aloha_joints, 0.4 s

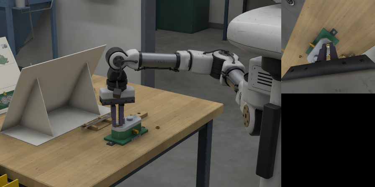R joints 39 95 -84 99 -84 95 -93, 745 102 69, 0 0 -100, 43 90 0, 12. Torso joints 597. Base. Camera -402 1027 683, 70 -63 -33, -67 -74 0
[0.672, 1.664, -1.462, 1.733, -1.462, 1.659, -1.625, 0.11, 0.597, 0.000, 0.000, 0.000]

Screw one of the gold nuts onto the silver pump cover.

[0.675, 1.682, -1.477, 1.738, -1.448, 1.634, -0.753, 0.00, 0.598, 0.000, 0.000, 0.000]
